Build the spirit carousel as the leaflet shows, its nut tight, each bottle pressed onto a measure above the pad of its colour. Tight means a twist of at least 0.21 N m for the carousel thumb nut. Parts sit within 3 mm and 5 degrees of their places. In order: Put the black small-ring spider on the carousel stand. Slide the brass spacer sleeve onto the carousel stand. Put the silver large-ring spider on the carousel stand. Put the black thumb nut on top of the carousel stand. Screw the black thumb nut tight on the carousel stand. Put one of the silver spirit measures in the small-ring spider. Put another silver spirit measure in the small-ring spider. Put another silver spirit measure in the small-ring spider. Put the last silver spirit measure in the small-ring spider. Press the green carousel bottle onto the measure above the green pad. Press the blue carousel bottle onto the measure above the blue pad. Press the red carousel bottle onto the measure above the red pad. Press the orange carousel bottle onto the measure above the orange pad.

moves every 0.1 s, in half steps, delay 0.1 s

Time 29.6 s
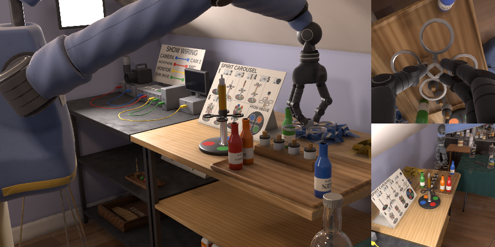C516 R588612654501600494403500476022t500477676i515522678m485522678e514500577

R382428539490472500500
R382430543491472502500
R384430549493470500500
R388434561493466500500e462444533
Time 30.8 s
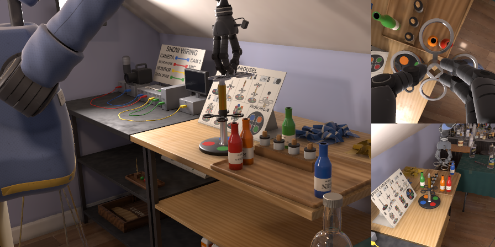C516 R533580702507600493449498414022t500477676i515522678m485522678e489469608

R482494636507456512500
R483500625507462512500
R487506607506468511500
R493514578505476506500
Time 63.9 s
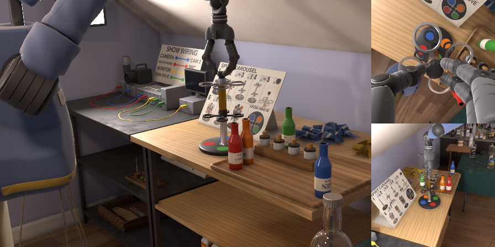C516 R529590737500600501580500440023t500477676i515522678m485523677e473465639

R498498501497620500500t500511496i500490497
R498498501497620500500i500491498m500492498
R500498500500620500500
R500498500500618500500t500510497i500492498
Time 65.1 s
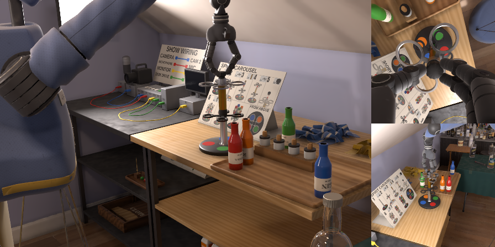C516 R530590737500600500400500501023t500477676i515521678m485523678e499489631

R497498500500604500500t500506498i500495498m500495499
R497500500500604500500
R497500500498604501500e521534502
R496500501498604501500i500494498m500494498
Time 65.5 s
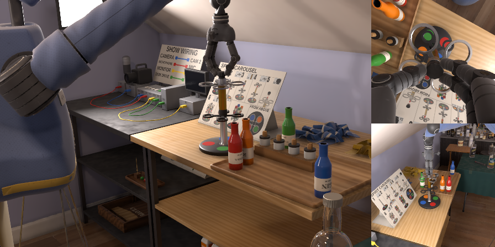C516 R530590736500600500428499569023t500477676i515522678m485523678e504496629

R496498501497604500500
R496500501499602498500e514524505
R497500502499600498500e505512504
R497498502500600500500t500506498i500493498e502506503
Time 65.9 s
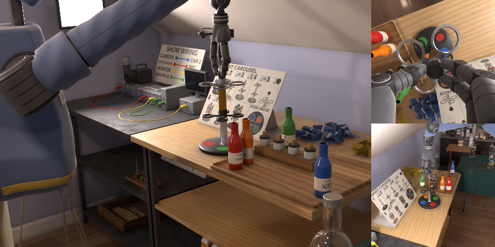C516 R529590736500600500494500600023t500477676i515522678m485523678e507500629

R497498502500600500500t500507498m500494498e502506506
R498498501500600500500e501504504
R498498501500600500500i500494498e501504504
R498498501500594500500e495494504
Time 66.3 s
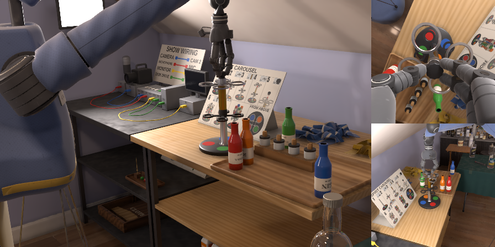C516 R529590736499600501561500579023t500477676i515521678m485522677e507500629

R498498501499582498500e482472506
R497498500499560498500e478466507
R497498500500530500500
hold
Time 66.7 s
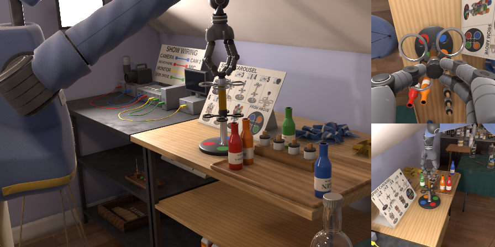C516 R528590737500600500592500538023t500477676i515521678m485522677e504495629

hold
hold
Rt500504498i500497499m500497499e492490503
R499498498499492498500t500501500i500499500m500499500
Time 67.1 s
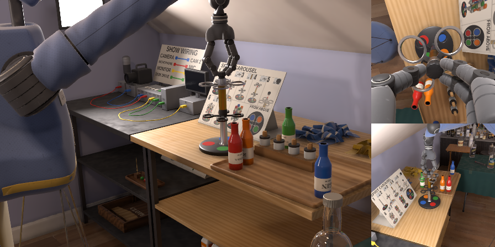C516 R529590737499600501593500537023t500477676i515521677m485522677e503494629

R499498498500470500500t500499500i500501500m500501500e486482505
R499498498500446500500t500498500i500503500m500503500
R499498498502420499500t500496500i500504500m500504500
R497498500502404499500t500496500i500504500m500505500e478474507
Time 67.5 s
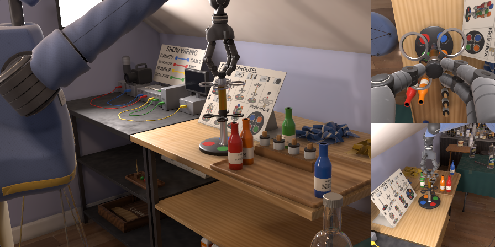C516 R529590736500600500580500560027t500474676i515524678m485524677e500490629

R499498498500394500500i500504500m500502500
R498496501500392500500t500498500m500502500e468466514
R501496502500392500500
R500498503500392500500t500499500i500501500e466466515
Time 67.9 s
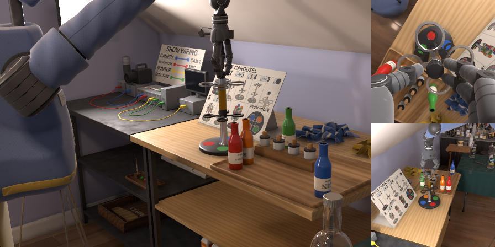C516 R529590736499600500517500599035t500470676i515528678m485528677e494482631

R498498501501390502500
R498496501503388500500e462466516
R500498503502386499500m500501501
R500498503502386499500
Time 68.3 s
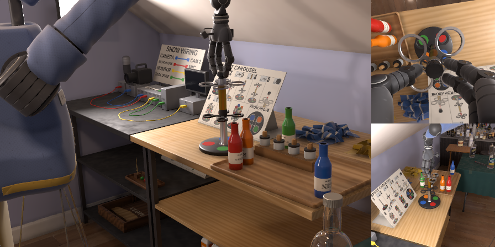C516 R530590736499600500441500581036t500470677i515529678m485528677e485474635

R500496503500386500500e460472523
R500496503503384500500
R496496505503382500500e454472525
R497498502502380499500
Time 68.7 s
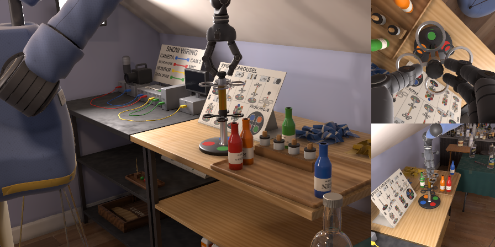C516 R530590737499600500400500510037t500470677i515529678m485529678e476468639

R495498504502380499500
R497496502502380499500
R497498502500384500500
R496498501501396502500e479494516
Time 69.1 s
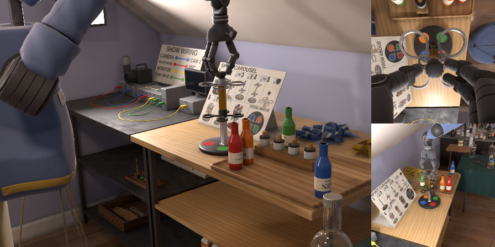C516 R530590737500600499428500430037t500470677i515529678m485529678e465463645

R496498501503408500500e495500506
R497498500503414500500e506502498
R496498501502414499500e504502502
R496496501500416500500e506504501
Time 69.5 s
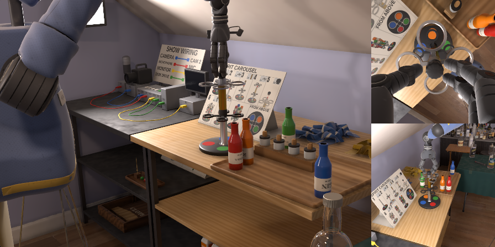C516 R529590737500600500488500401037t500470677i515529678m485529678e464462645

R496496501500416500500e507506500
R496498501500414500500e507506500
R496498501502414499500e502502503
R496498501500414500500e504504502
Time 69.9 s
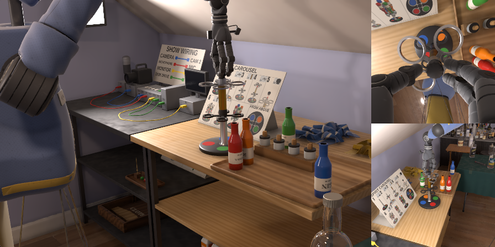C516 R529590737500600500548500412037t500470677i515529678m485529678e464462645

R496496498500416500500e502504503
R496498498500416500500e504504502
R497498500500422500500e512506496
R497498500500432500500t500503500i500497500m500496500e523510490
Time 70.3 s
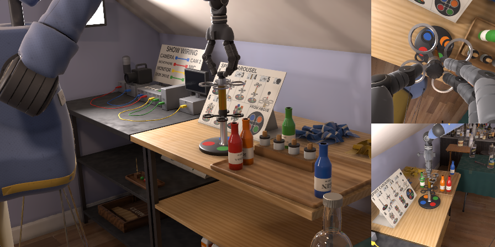C516 R529590737500600500590500456037t500470677i515529678m485529678e464461644

R497498500501458502500t500505500i500495500m500494500
Rm500494500e520512493
R497498500t500505500i500495500m500495500
R498498501499504498500t500502500i500499500m500498500
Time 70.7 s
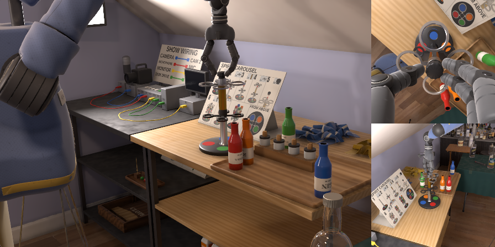C516 R529590737500600501598501479028t500474676i515524678m485524679e467463642

R498496501499522498500t500505498i500496499m500495498e531516492
R497498502500548500500t500508497i500495498m500493497
R498498501500576500500
R498498501499598498500t500508498i500494499m500491498
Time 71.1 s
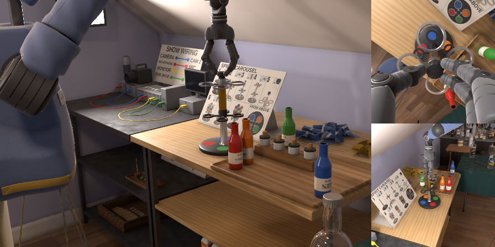C516 R529590737500600501590500457023t500477676i515522677m485523678e473466639

R498498501497608500500t500509497i500494498
R498498501498610501500m500491497
R498500501500610500500i500494498m500491497
R498498501499610498500t500508498m500492498
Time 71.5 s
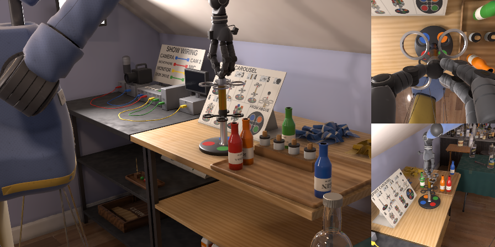C516 R529590737500600501535500406022t500477676i515522677m485522678e483472635

R498498501497610500500i500495499
R498500501498612501500t500507498
R498500501498612501500m500493498
R498500501497610500500t500506498i500496499
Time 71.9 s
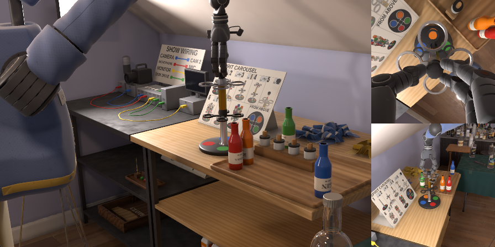C516 R530590737500600500457500410023t500477676i515522678m485522679e492480633

R498500501497610500500t500505498m500494498
R497500500499610498500e532540499
R497500500499608498500t500505499i500497499
R497500500498606501500
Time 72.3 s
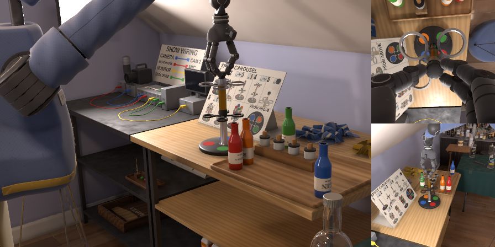C516 R530590737500600500405500468023t500477676i515522678m485523678e498488631

R497500500498606501500
R497500500497604500500e521534502
R497500500499592498500e504508505
R497500502500574500500e483480508
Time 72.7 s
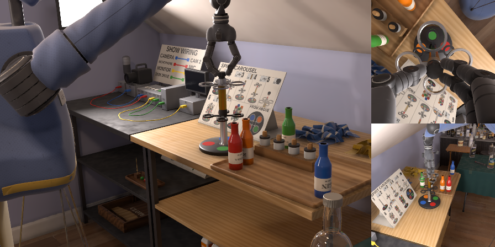C516 R530590736500600500409500541023t500477676i515522678m485523678e502493630

R497498502500546500500t500504498m500494498e480476507
R498498501500520500500m500495498
R498500501
Rt500506498m500494498
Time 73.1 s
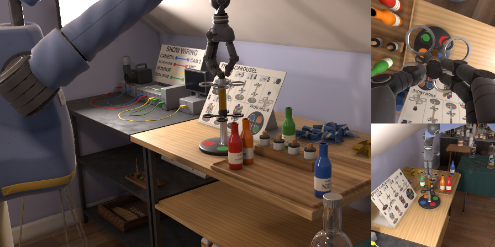C516 R530590736500600500424500565023t500477676i515522678m485523678e500490630

Ri500496499
Rt500503499i500498499m500497499e495498506
Rt500499500i500501500m500501500
R497498502500484500500t500498500i500502500m500502500e480478510
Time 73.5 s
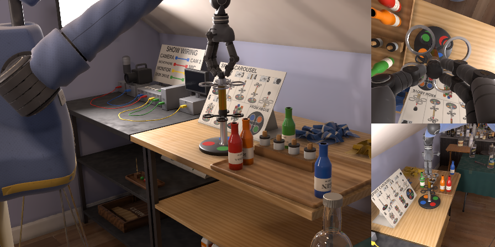C516 R530591736500600500424500565024t500477676i515522678m485523678e499489631

R500498503500462500500t500497500i500503500m500503500
R497498502500438500500t500496500i500504500m500504500e486486511
R497498502500418500500i500503500m500504500
R498498501502408499500i500503500
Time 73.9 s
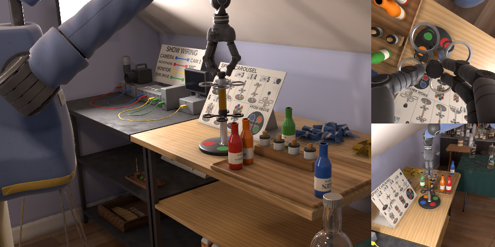C516 R530591737499600499407500537031t500473676i515526678m485527678e495484632

R497496502502404499500t500498500
R497496502500416500500e472476513
R497498502500434500500t500500501i500499500m500498500
R497498502500460500500t500509500i500490500m500490500
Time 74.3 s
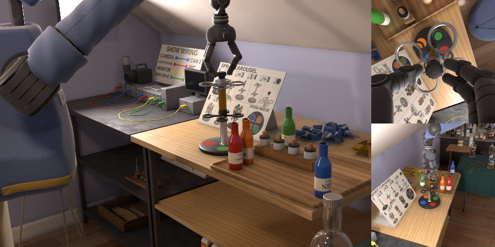C516 R530590737500600499403500475036t500470676i515528678m485529678e489478634

Rt500511500i500489500m500488500
Rt500503499i500498499m500497499
Rt500508496i500495497m500494497
R498498501502528499500t500516493i500489496m500488495
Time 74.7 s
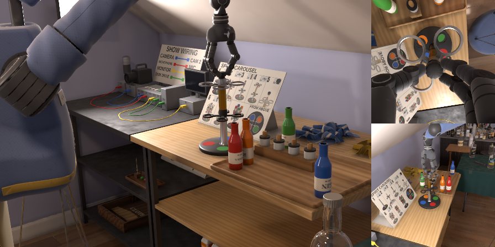C516 R530591737500600499407500464025t500476677i515523678m485523678e488478634

R497498500500566500500t500519492i500486495m500485494e524524495
R497498500500590500500t500519492i500486495m500484494
R497498500500596500500
R497498500500570500500
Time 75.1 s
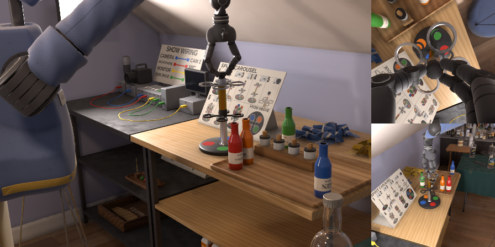C516 R530591737500600500400500510021t500478675i515521677m485522677e494483632

R497498500500532500500t500519493
hold
hold
R496498501497544500500
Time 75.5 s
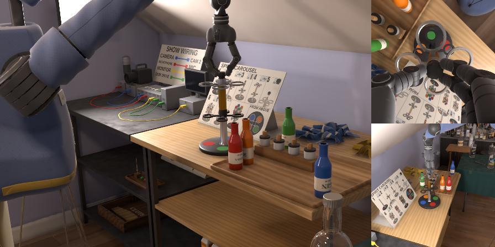C516 R530591736500600500405500532021t500478676i515521677m485522677e496485631

R497498500497588500500e522532503
R496498498500606500500
R496498498500600500500e526534495
R497498500500568500500
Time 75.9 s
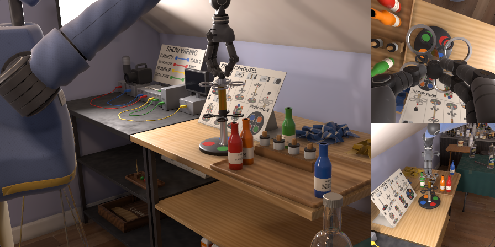C516 R530591736500600500438500578021t500478676i515521677m485522677e501491630

hold
hold
hold
R497498500500526500500e493494508
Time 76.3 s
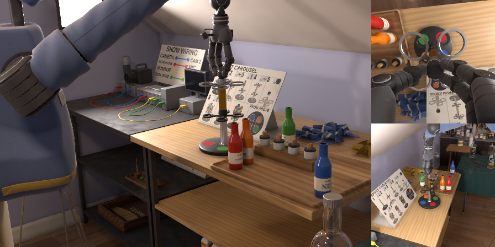C516 R529591736500600500455500589021t500478676i515521677m485522677e501491629

R494498499500546500500e486482508
R496498501500536500500
R497498500500516500500
R497498500
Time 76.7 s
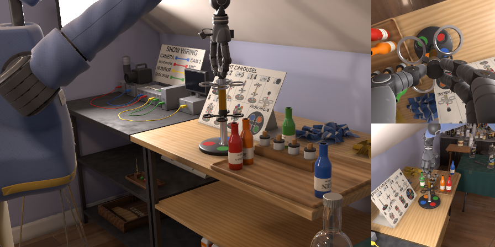C516 R529591736499600500474499596021t500478676i515521677m485522677e500489629

hold
Rt500514495i500490497m500487496
Rt500505498i500497499m500496499e493494508
Rt500499500i500501500m500501500
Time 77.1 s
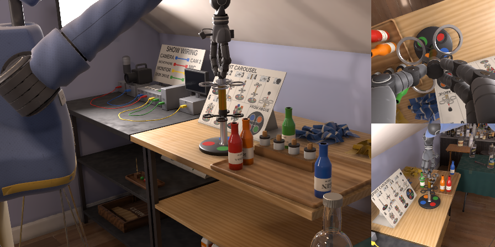C516 R529591736499600500474499597022t500478676i515521677m485523678e499488630

R497498500499502498500t500498500i500502500m500502500
Rt500497500i500503500m500502500
Rt500496500i500504500m500503500
hold
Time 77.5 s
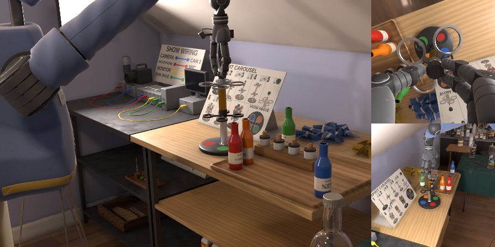C516 R529591736500600500475500597029t500474676i515525677m485526678e498487630

R497498502i500503500
Ri500501500
Rt500499500i500501500
R497500502t500498501i500501501m500501500
Ri500502501
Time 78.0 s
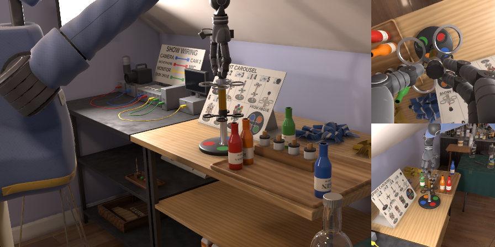C516 R529591736500600500475500597033t500472676i515527677m485528678e498487630

R497498502
Rt500499500
hold
R497486500500498497500
R496466495501494494500e484476492
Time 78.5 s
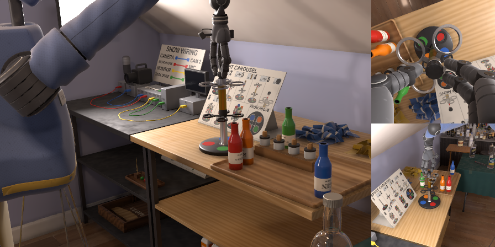C516 R529591736500600500475500597036t500470677i515529678m485529678e498487630

R498454484508480481500
R498454467517460462500
R503468450524446452500e489442366
R512488436526444455500e500460346
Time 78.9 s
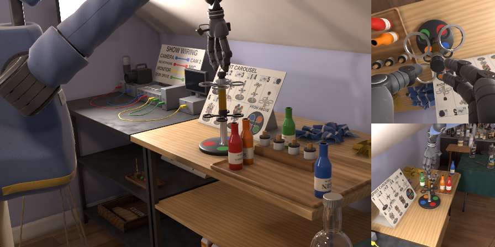C516 R530583732517598509456499590037t500470677i515529678m485529678e494476613

R522508426525448464500t500498500i500502500m500502500e521496334
R541526412519456478500e537528335
R559540399511464492500t500497500i500504500m500504500e540546346
R571550395504470499500e538556367
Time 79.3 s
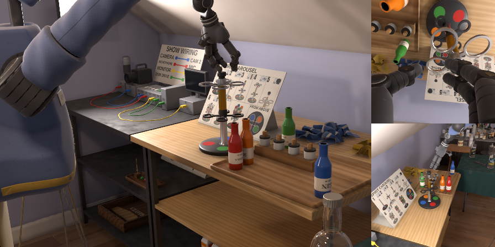C516 R537585716531590532428500569040t500468677i515530678m485530678e499478581

R575556399498472501500t500496500i500504500m500504500e533560388
R576562408500468500500e532568399
R579570416504462499500t500496500i500504500m500504500e532576399
R583576421509456496500e532586399
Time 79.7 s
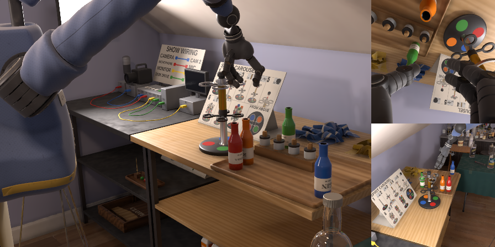C516 R553598696523589539414500551048t500464677i515534678m485535678e505490559

R584582425514452495500t500497500i500504500m500503500e531594407
R581586432516448495500m500502500
R581586437518446497500t500498500
R581590442520444497500
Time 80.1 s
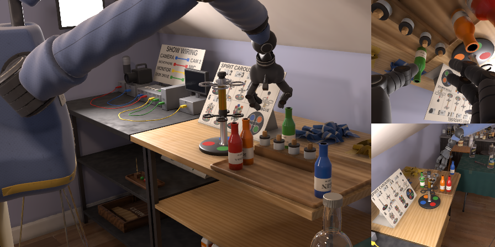C516 R570615681508585553402499517055t500461677i515538678m485538678e511509543

R579590449522446499500e537594492
R569590459519450498500e540590517
R555580474514458499500e542602523
R532566493511472502500e538598524
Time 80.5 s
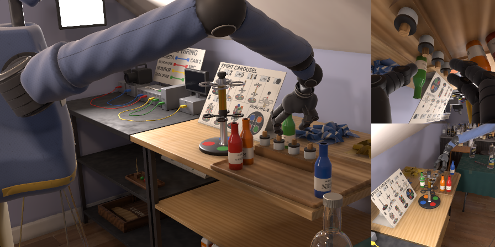C516 R586634671486577562402500479056t500460677i515539678m485538678e519528544

R515548506507486502500e526576518
R502522509502494499500e514542512
Re506520505
R497494502
